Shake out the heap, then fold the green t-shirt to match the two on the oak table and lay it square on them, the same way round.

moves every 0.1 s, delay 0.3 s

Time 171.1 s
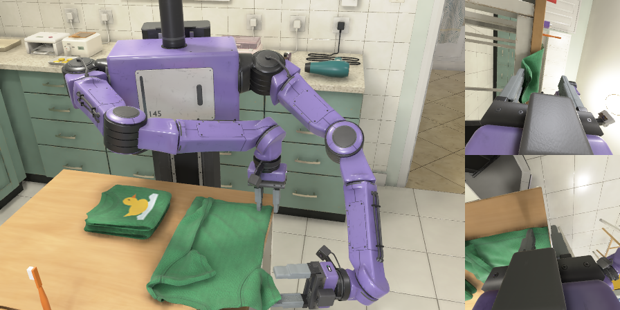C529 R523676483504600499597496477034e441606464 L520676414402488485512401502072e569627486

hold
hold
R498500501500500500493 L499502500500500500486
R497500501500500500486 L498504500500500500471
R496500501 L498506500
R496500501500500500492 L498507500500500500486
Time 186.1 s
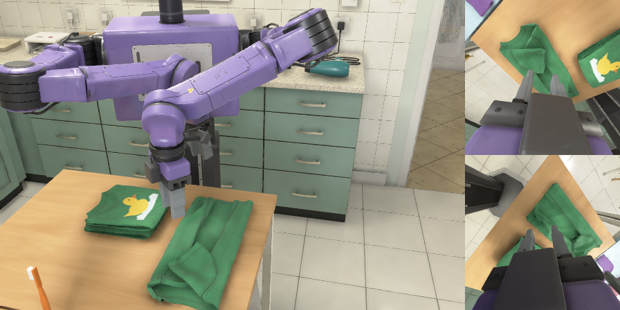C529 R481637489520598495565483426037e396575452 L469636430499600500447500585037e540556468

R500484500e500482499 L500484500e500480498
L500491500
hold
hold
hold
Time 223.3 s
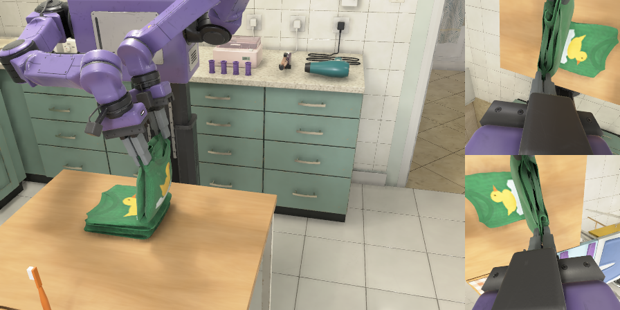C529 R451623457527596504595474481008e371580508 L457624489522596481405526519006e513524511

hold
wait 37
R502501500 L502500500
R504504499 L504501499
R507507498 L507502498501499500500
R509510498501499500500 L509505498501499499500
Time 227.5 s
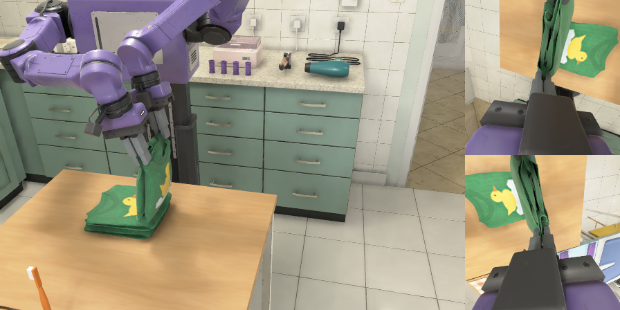C529 R450623457527596504595474481008e371580508 L457624489522596481405526519006e513524511

R509514498501499499500 L509508498
R507517499e508511503 L507511499501500498500
R503519499500500497500 L503514499500500497500
R499519500499500496500 L499516500500500496500
R494516501499500495500 L494515501499500495500
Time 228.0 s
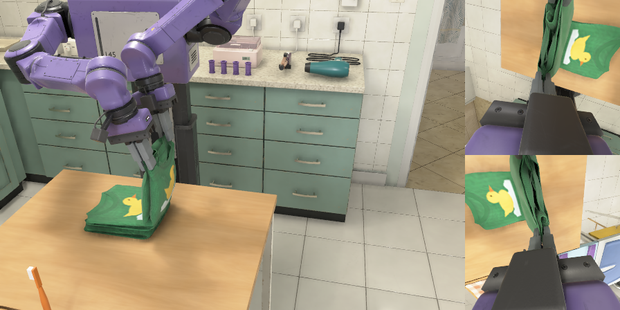C529 R453627456527596505595474482008e375580508 L460626488523596482405526518006e514525511

R490512503499500494500 L490512503499500494500e471502487
R485509504499500493500 L484509504499500494500e466501488
R482507505499500493500 L480508505499500494500e462501489
R480507505499500493500 L478507506498500494500e459501491
R479507505499500494500 L479507506498500494500
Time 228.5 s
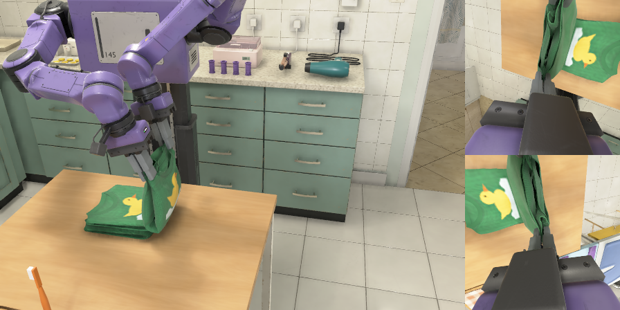C529 R452633457533594504593469482008e372586509 L459632489529594482407532519006e508526508

R480508505499500494500 L480508506498500494500
R482509505499500494500e473516509 L481509505499500494500
R483510505499500494500e476517509 L482510505499499494500
R484510504499500494500 L482510504499500494500
R484510504499500494500 L483511504499500494500
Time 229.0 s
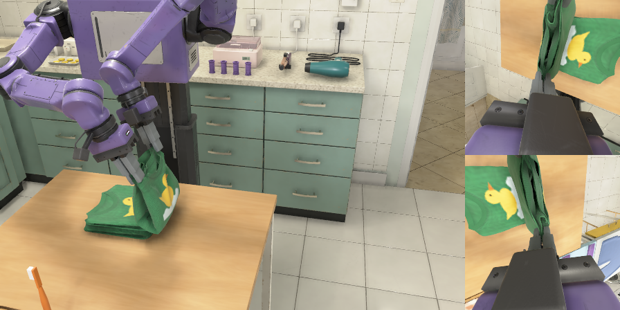C529 R444636458541591503590460482008e359591511 L451635491536591480410540518006e493527504

R484511504499500494500 L483511504499500494500
R485510504499500495500 L485511504499500495500
R487510503499500495500 L487510504499500495500
R490508502499500496500 L489508503
R493506502 L492507502499500497500e485508499
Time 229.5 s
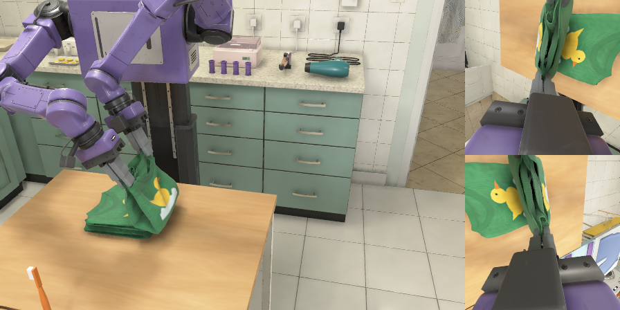C529 R438640460548588501586453483008e350597514 L444639492544587479414547517006e479530503

hold
R498502501500500499500 L498502501
hold
hold
hold
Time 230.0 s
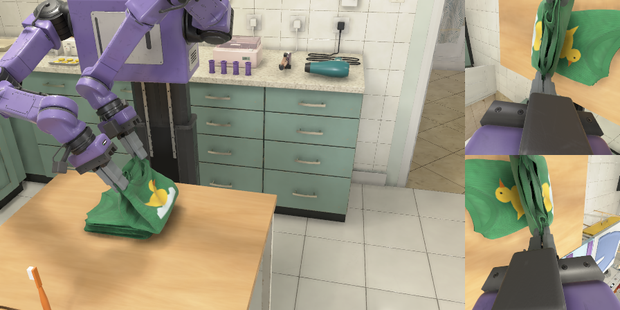C529 R435643461552586500584449483007e345600517 L440642493548585478416551517006e471533502

hold
R498501500 L498501501500500499500
R496502501499500499500 L496503501
R492504502499500497500 L492505502499500497500
R489506503499500496500e489511510 L489507503499500496500
R486508503499500495500 L486508503499500495500
R484509503499500494500 L484510504499500494500
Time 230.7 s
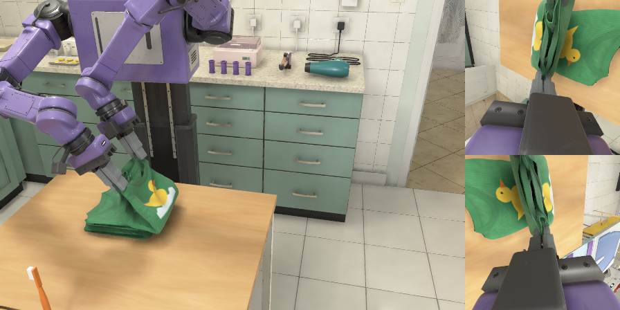C529 R434643461552585500584448483007e344600518 L440642493548585478416552517006e470533502

R484511504499500494500 L484511503498500494500e473517503
R484512503499500494500 L484513504498500494500e476522500
R485513503499500494500 L484513504498500494500e481526497
R486513503499500494500 L484514504499500494500e484530495
R485513503498500494500 L485514503499500494500e486531495
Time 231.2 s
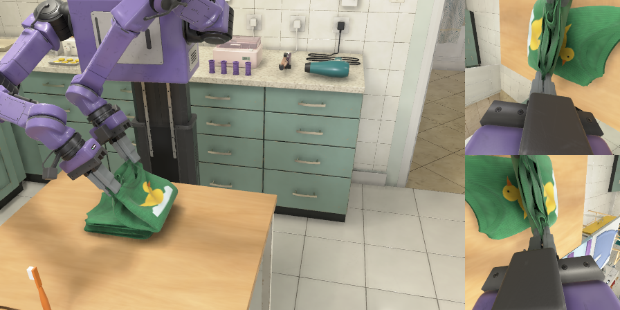C529 R429646462558582499580443484007e339605522 L434645494554581477420557516006e460538504

R486514503498500494500 L485515503499500495500e487533495
R486515503499500494500 L486516503499500495500e489535495
R487515503499500494500 L486516504499500495500e490535496
R487516503499500495500 L487517503498500495500e490535498
R488517503499500495500 L488517503498500495500e491536499
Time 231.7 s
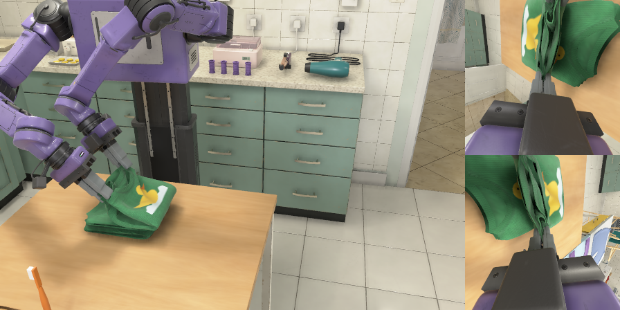C529 R423651463564577498576436485007e334609528 L428651495560576476425564515006e454549502

R489517502499500495500 L489518503499501495500e491534501
R489518502499500496500 L489518503499500496500e493535501
R491517502499500496500 L490517502499500496500e492531503
R492515502499500496500e499506506 L492516502499500497500e493528504
R494512502e500507508 L494513501499500497500e495523504
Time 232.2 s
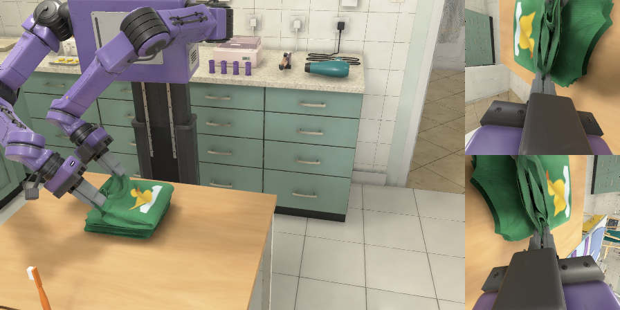C529 R418658464570572497571431486007e331613533 L423657496565572475429569514006e450563501

R495509501 L496510501e498519502
R497506501 L498507501
R499504501500500499500 L499504501
hold
hold
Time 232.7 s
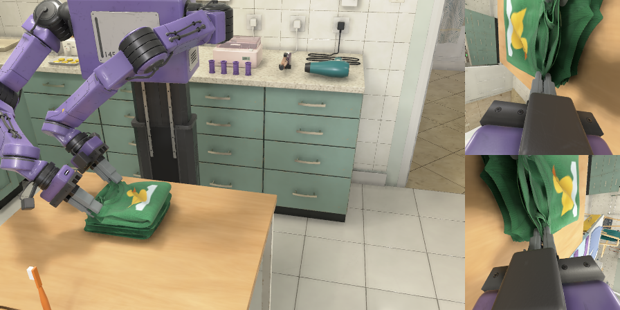C529 R415663465573568496567427487008e330616537 L420663497569568474433573513006e447573502

hold
hold
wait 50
R500500499500500500511 L500501500500500500513
hold
hold
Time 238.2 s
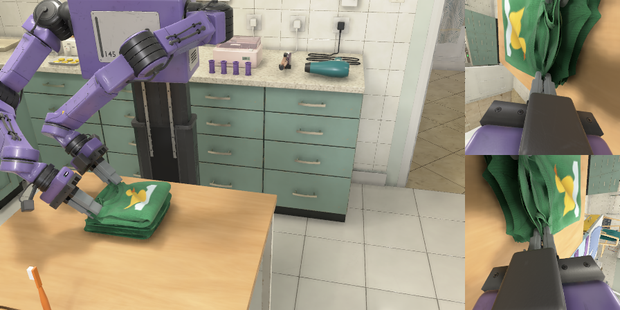C529 R415664465574568496567427487008e331617538 L420664497569568474433573513006e447575502

hold
R501501500
hold
hold
hold
hold
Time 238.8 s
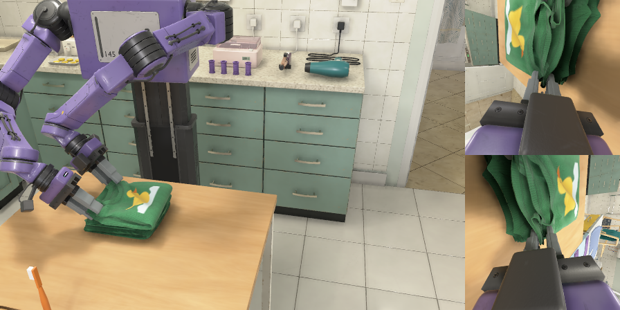C529 R415664465574568496567427487019e331617537 L420664497569568474433573513019e447575502

Le505508497
L501500500e514518493
Le518528492
Le522532492
Le520533495
R499501500 L500501500
R497501500500500501500 L498501500
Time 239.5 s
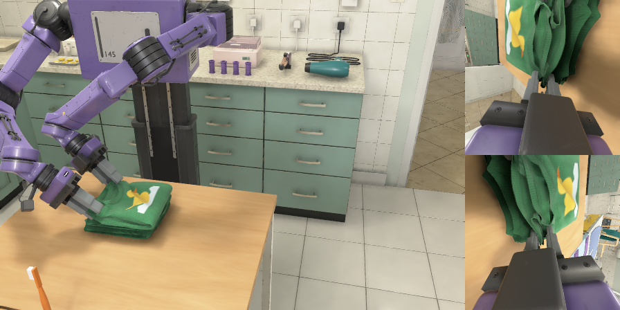C529 R415664465574568496567427487018e330617538 L420664497569568474433573513019e450579501

R493501501 L494501501
R490501502 L490501502501500501500
R486500503500500501500 L487501503e494505505
R485500503 L485501503e494505506
R484500504501500502500 L484500504500500502500e491506507
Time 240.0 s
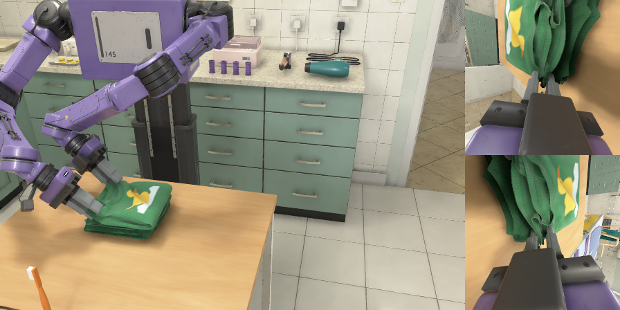C529 R415664465573568496567427487018e330616538 L419664497569568474433573513019e454587500

R484500503 L484500504
R484500504 L484500504500500502500
R484500503500500502500 L484500504
R485500503 L485500503500500502500
R487499503 L486500503
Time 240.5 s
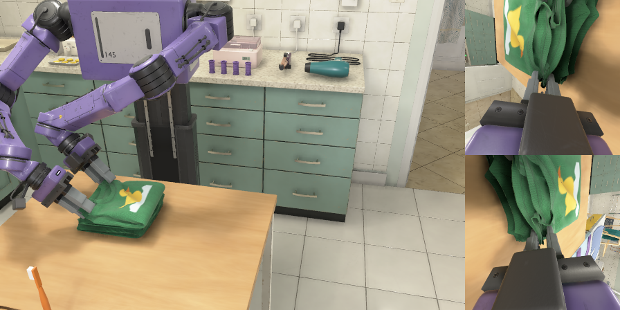C529 R409664466572569496568428487019e326615540 L414664499568569474432572513019e451589503

R489499502500500501500 L489500502
R492499502 L491500502501500501500
R495500501
hold
hold
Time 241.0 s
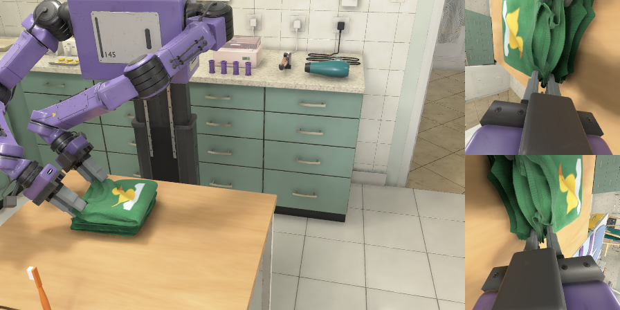C529 R404664467571570496570429487019e323614541 L408664500567570474431571513019e447589506

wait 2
R501500500 L501500500
R503501499500500499500 L503501499499500499500
R504501499500500498500 L504501499499500498500
R506501499 L506501498
R508501498500500498500 L508501498e504502497
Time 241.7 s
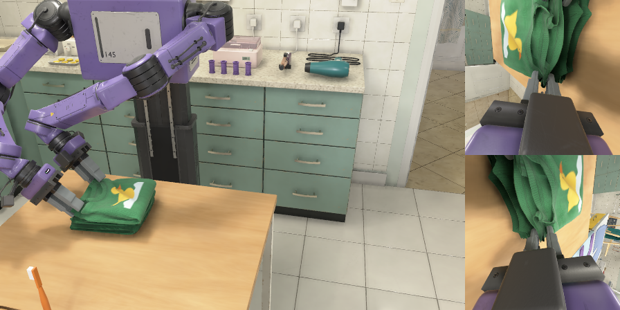C529 R402664468571571496570430487019e322613542 L407664500566571475430570514019e446589506

R510501498 L510501497500500499500e507502495
R511501498 L511501497
R511501498e508505497 L511501497
R511501498 L511501497
R509500498 L510501497
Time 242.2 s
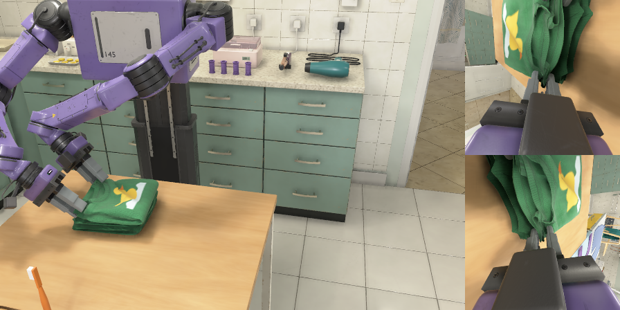C529 R404664467572569496568428487019e324614541 L409664499568569474432572513019e447589506

R508500498 L508501498
hold
L503500499
hold
hold
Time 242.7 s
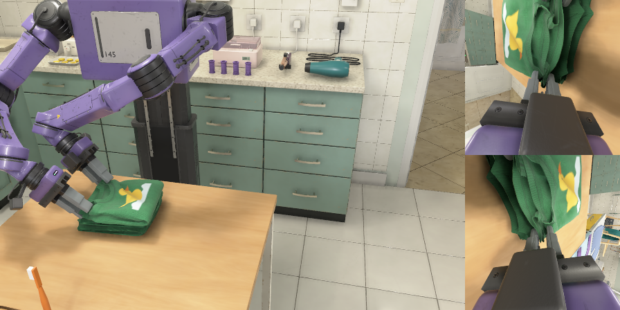C529 R408664466572569496568428487019e326615540 L413664499568569474432572514019e450589503

hold
R502500500 L502501499
R503500499500501500500 L504501499500501499500
R505500499 L507501498500502499500
R506501499500502500500 L509501498
R507500499500503500500 L510501498500503500500
R507500499 L511500498500503500500
R507500499500503500500 L511500498500503500500e513500493
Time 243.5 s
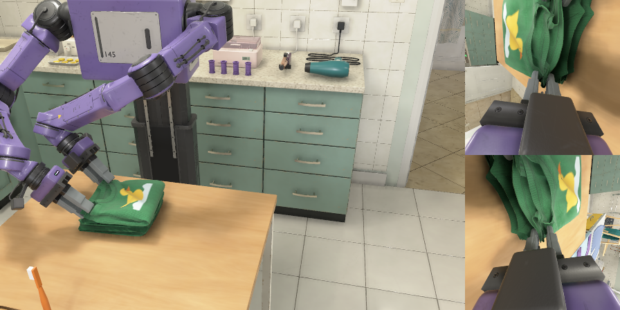C529 R409664466572569496568428486019e327615540 L414664498568569474432572514019e451588503

R507500499500503500500 L511500498500503500500
R506500499 L509501499
R505501499500502500500 L507501499500502500500
hold
hold
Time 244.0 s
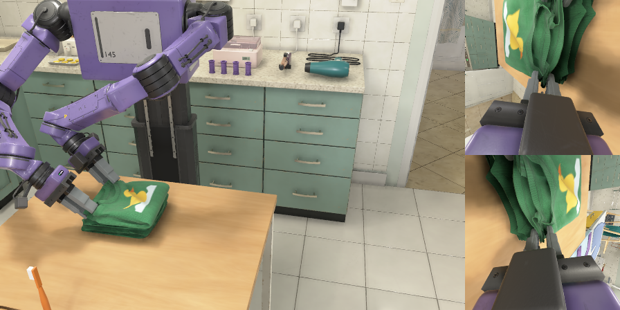C529 R411664466572569493567428484019e327616539 L418664498567569472433572516019e455588500

hold
R501500500
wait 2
R501499500 L501499500
R500498500 L500498500
R498496501 L498497500
R496496501 L496496501
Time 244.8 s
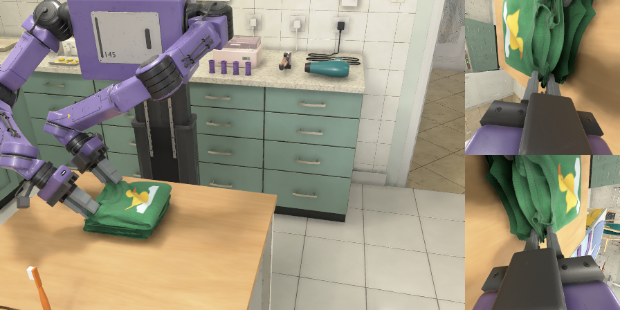C529 R412664465572569492567428483019e327616539 L419664497566569470433572518019e456588499

R493496502 L493496502
R490497502 L491497503
R489498502 L489498503500500501500
R489499503500500501500 L489499503
R490500503e496500505 L489500502
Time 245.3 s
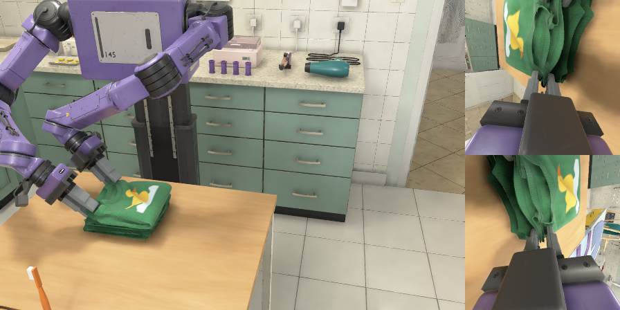C529 R411663466572569492567428483019e326615540 L418663498566569471433572518019e455587500

R490500503 L491500502
R492500502 L492500502e496505504
R494500501 L494500502
hold
hold
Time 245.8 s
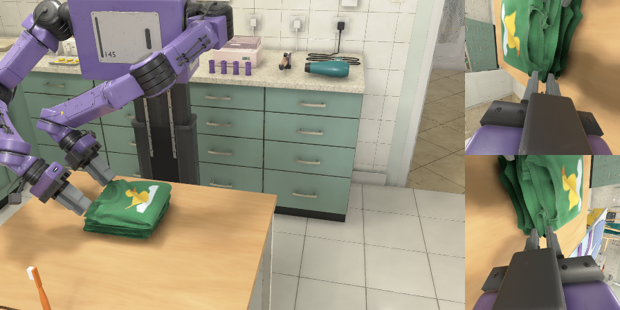C529 R407663467571570492568428483019e324615542 L414663499566569471433572518019e452587502

L500500500
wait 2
R499500501 L500500500
R497500501500500501500 L497500501500500501500
R494500502 L494500501
R490500503501500502500 L489500503500500502500
R485500504501500503500 L485500504501500503500
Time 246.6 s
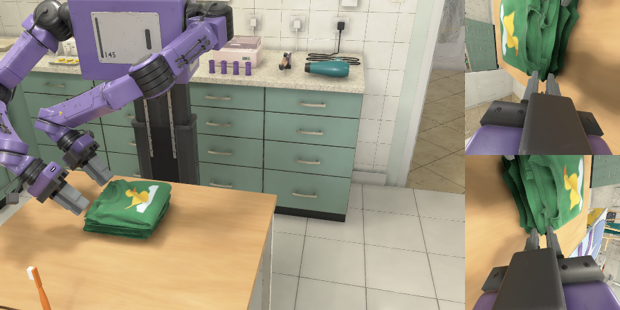C529 R406663467571570492568429483019e323615542 L413663499566569471432572518019e451588502

R480499505501500504500 L481498505501500504500
R478497505501500505500 L478497505501500505500
R480494505502500506500 L480493505502500506500e496502504
R485490504502500507500e492490500 L485490504502500507500
R490484503502499508500e494489496 L490484503502500508500
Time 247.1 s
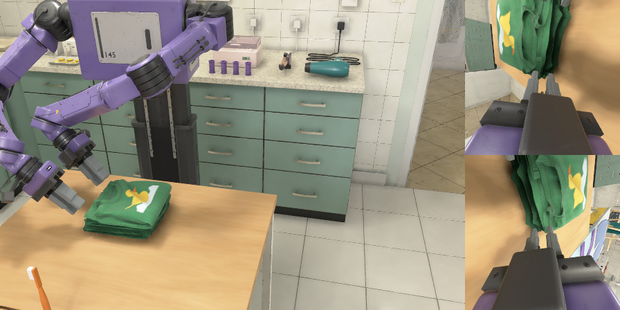C529 R402662468569572492570431482019e320613543 L408663500564571471431570518019e449589504

R493480502503499508500e495488494 L494480501502500509500
R495476501503499508500e496485491 L496477500502500509500
R495476501503499509500e497484490 L497475500502499509500
R497475501502499508500e498485489 L498476501502499508500
R499476501502499508500 L499476501502499507500
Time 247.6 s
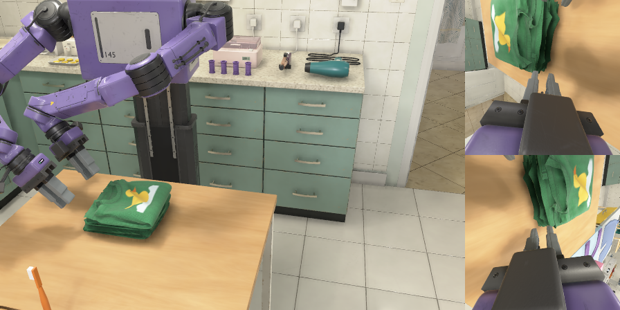C529 R396658469563578494576438481019e317609543 L402658501557578473424562520019e449588503

R500476500502500508500 L500476501502499507500
R502477500502500508500 L502476499502499507500
R503476499502499508500 L503476499502499507500e516476489
R504476499502499507500 L504477499502499507500
R505476499502499507500 L505476499502499507500
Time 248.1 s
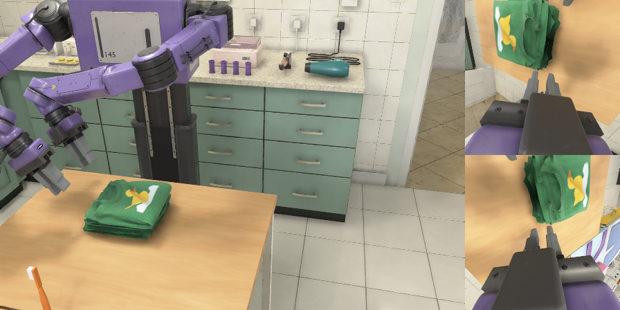C529 R394650470555584497582446480019e316603539 L402650502549584475418554520019e455582499

R506476499502499507500 L506476499502500507500
R507478499502499507500 L508478498502500507500
R507480498501500506500e509488486 L508480498502500506500
R506484498501500505500e508491489 L507484498501499505500e517494494
R505487499501500504500 L505487499
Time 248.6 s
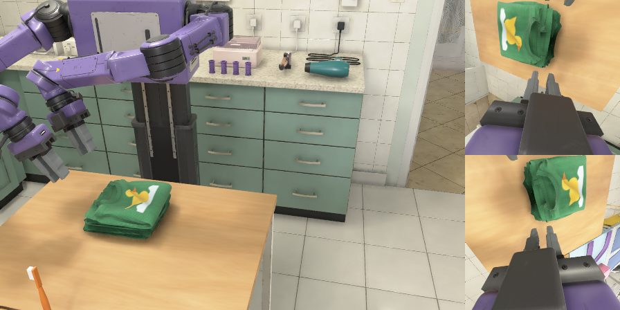C529 R396640469545589500587456479019e317597533 L403640501540589478413544521019e461574495

hold
L501496500500500501500
hold
hold
hold
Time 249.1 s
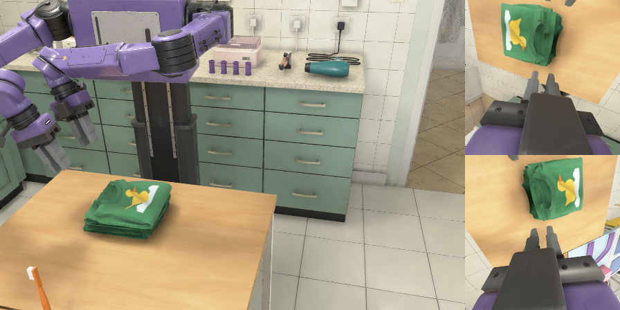C529 R398634469539592501590462479019e320593529 L405634501534592479410538521019e467571492

R505500500500500501505 L505501498501500501505
R510501500501499503517 L509502496501500503516
R518503500502499505500 L516503492501499506500
R525505499503499508515 L523505489501499508515e538517493
R532507499504499510500 L529507486501499510500
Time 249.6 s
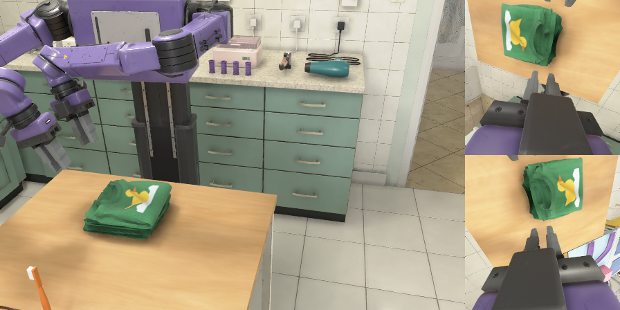C529 R398633469538592502590463479024e320592529 L406633501533592479410537521024e468571492

R536509498504499511515e538494472 L532510485502500511516
R538512498504499512500e544496472 L534512484502499512500
R537514497504499512510e547496474 L533514484502499513510
R536515496504498512500e549496477 L533515486502499512500
R535517495503498511509 L533517487502499511508
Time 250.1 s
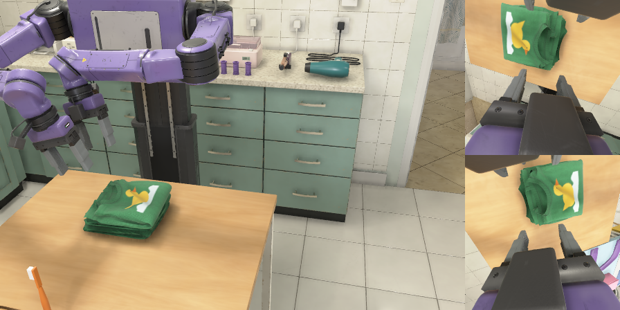C529 R408635468529596506594473479066e329590521 L414635497523595481406527521066e483577490

R535519494502498510500 L532520489502499510500
R533521493502499509506 L531522490501499509507
R530522493501499509500 L529523492501498508500e545521522
R526522493501499508503 L525522494501498507503e539519522
R520520494500499506500 L520520496501499506500e531517520
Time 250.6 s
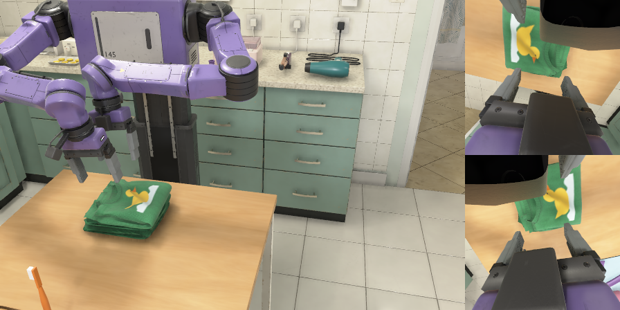C529 R422641467514598512597489480085e348589512 L427641491508598484403511520084e506588494

R515518495500499504500 L515518498501499504500
R509518497 L509518499
R504518499 L504519500
R501519499 L501520500500500501500
R500519500500500500500e505511504 L500520500
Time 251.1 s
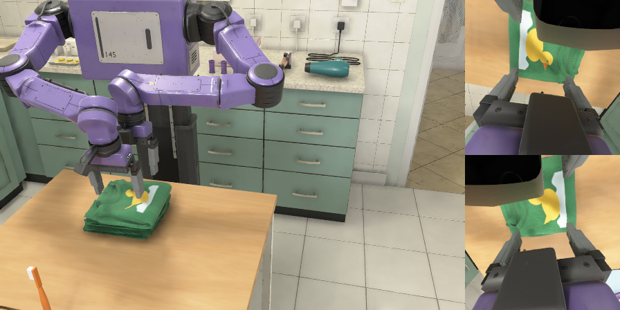C529 R431649464504599513598499481094e365589510 L436649489499599486402502519094e521595502

R500519500 L500519500e500511506
R500518500 L501517500
R500516500 L500515501
R500513500 L500513500
R500511500 L500512500
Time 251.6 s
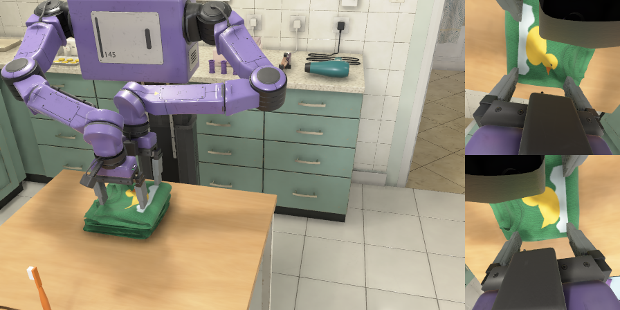C529 R433657464503599514598500482094e368593511 L437657488497599486402500518094e522598504

R500509500 L500509500
R500506500 L500506500
hold
hold
hold
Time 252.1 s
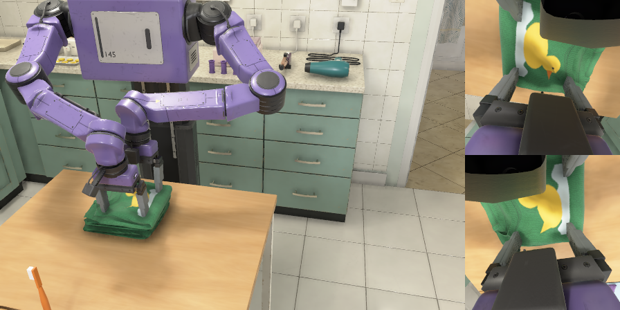C529 R433662464502599514598500482094e370595512 L437662489497599486402500518094e522601505

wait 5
R500496500 L500496500
R500491500 L500491500
R500483500 L500483500
R500476500 L500476500e500491496
R500469500 L499469500e500488494
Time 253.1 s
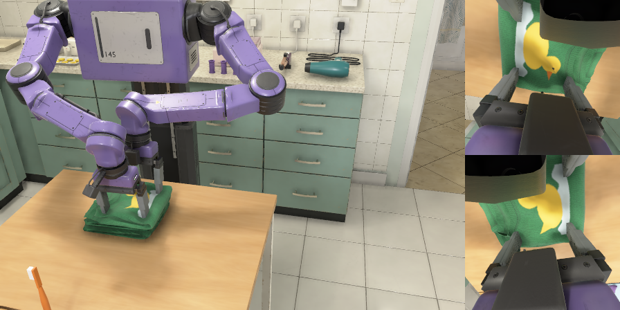C529 R433663464503599514598500482094e370595512 L438663489497599486402500519094e522601505

R500465501 L500464500e500486494
R500461500e493485496 L500461501e500483493
R499460499499500500500 L500460502501500499500
R499460499 L499460503
R498460498499500501500 L499460503502500499500
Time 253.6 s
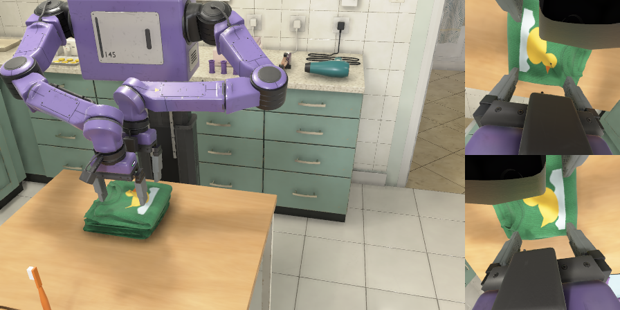C529 R433652464503599513598500482094e368591510 L438652489497599486402500518094e523597504

R497460497 L499460504e499478492
R497460496499501501500e497480497 L499460505
R496460495e497481498 L499460506501501500500
R496460495499500500500 L499461506
R496463495499500500500 L498463507501501500500
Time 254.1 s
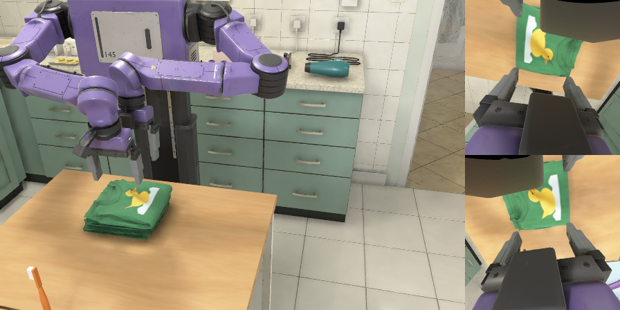C529 R432637463502599512598500482094e365583508 L437637490498599488402500518094e522589500

R496466495 L498467507
R497473496 L499473506502500499500
R497480497 L500480504
R498488498 L500488502e498493498
R499494499
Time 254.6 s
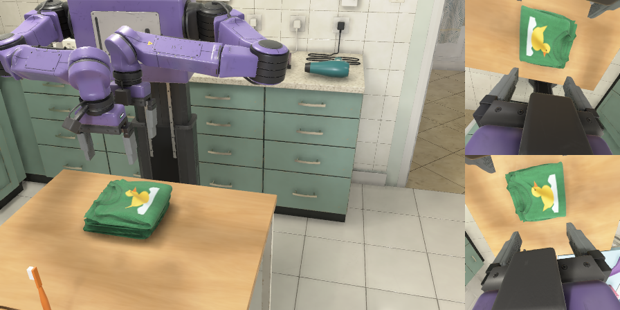C529 R431622461502599511598500481094e364575508 L437622492497599489402500519094e521579498

hold
hold
hold
hold
hold
